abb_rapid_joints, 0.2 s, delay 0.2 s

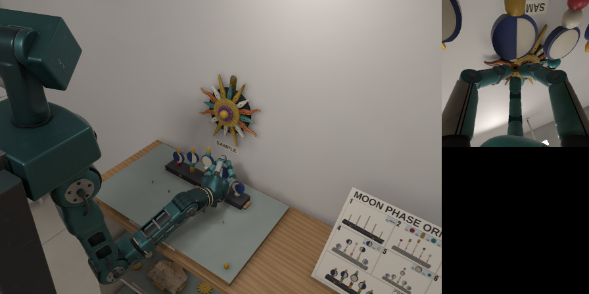R joints 21 3 114 4 -35 -63, 602 -107 171, 94 26 21, -33 81 49, 11, tips 0 -16 152, 13 7 152, -9 5 150. Torso joints 595. Base. Camera -302 -552 952, 72 37 -58, 50 -86 8
MoveAbsJ [21.4,2.9,113.7,4.4,-35.3,-63.0], vmax, fine, tool0;
g_MoveTo 10.8;
Set_thumb [0.0,-16.0,151.9];
Set_index [12.8,7.4,152.0];
Set_middle [-8.8,5.1,149.7];
Set_torso [594.7];
Set_base [0.0,0.0,0.0];

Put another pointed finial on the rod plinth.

MoveAbsJ [21.8,2.4,112.4,6.7,-31.7,-64.3], vmax, fine, tool0;
g_MoveTo 0.0;
Set_thumb [0.0,-12.4,150.3];
Set_index [8.7,3.3,149.9];
Set_middle [-8.6,5.2,149.4];
